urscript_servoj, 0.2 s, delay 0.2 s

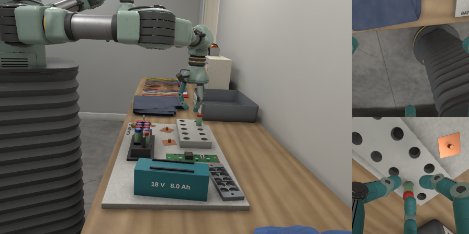R joints 93 41 -97 82 -119 103 106, 569 -274 121, -1 0 -100, 14 99 0, 30, tips 0 -23 146, 20 11 146, -20 12 147. L joints 114 28 -87 102 -109 123 -56, 440 103 330, 0 0 -100, 0 -100 0, 142, tips 0 82 147, 71 -41 147, -71 -41 147. Torso joints 396. Base. Camera 60 -1074 379, 46 83 -30, 88 -47 6
servoj([1.6225, 0.7079, -1.6949, 1.4251, -2.0810, 1.8027, 1.8565]) # right
rq_move(202) # right
set_thumb([0.000, -0.023, 0.146]) # right
set_index([0.020, 0.011, 0.146]) # right
set_middle([-0.020, 0.012, 0.147]) # right
servoj([1.9977, 0.4920, -1.5145, 1.7858, -1.8941, 2.1537, -0.9795]) # left
rq_move(0) # left
set_thumb([0.000, 0.082, 0.147]) # left
set_index([0.071, -0.041, 0.147]) # left
set_middle([-0.071, -0.041, 0.147]) # left
set_torso([0.396])
set_base([0.000, 0.000, 0.0000])

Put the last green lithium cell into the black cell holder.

servoj([1.5921, 0.5881, -1.6926, 1.1972, -2.0659, 1.7784, 1.7846]) # right
set_thumb([0.000, -0.022, 0.146]) # right
set_index([0.019, 0.011, 0.146]) # right
set_middle([-0.020, 0.011, 0.147]) # right
servoj([1.9995, 0.4926, -1.5130, 1.7872, -1.8931, 2.1546, -0.9778]) # left
set_base([0.000, 0.000, 0.0001])
